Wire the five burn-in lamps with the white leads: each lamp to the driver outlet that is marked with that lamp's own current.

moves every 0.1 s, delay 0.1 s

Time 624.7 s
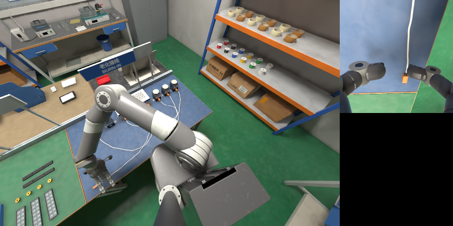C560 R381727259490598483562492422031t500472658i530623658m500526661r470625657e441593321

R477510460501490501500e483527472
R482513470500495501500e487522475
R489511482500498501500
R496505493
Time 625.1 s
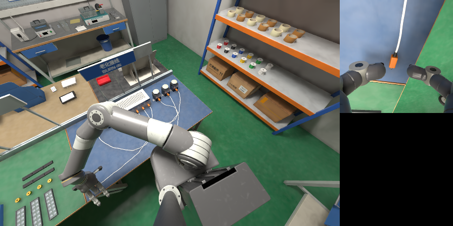C560 R371732242492598483573494432031t500472658i530623658m500526661r470625657e434604308

hold
hold
hold
R500508501t500502500m500498499
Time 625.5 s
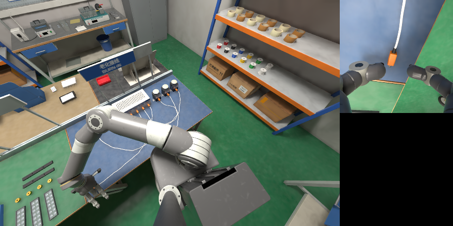C560 R370733240492598483574495433031t500472658i530623658m500526661r470625657e433605305

R500516502t500504499i500499501m500495498r500497502
R501519502t500502500i500501498m500499499r500499500
R500518502500499501500t500503500i500499500m500497499r500497502
R501516501t500502500i500497503r500494505
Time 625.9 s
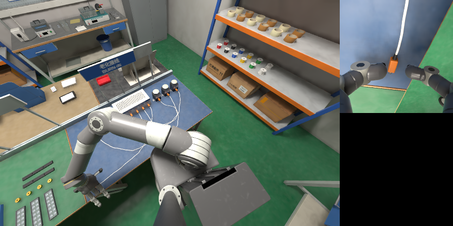C560 R370739241492598483574495433026t500474657i530622659m500523659r470622659e432609305

R501512500i500496503r500495505
R500506500t500501500i500506494m500499501r500504497
Ri500506495m500498500r500504497
Rt500499500i500507494m500501501r500505495
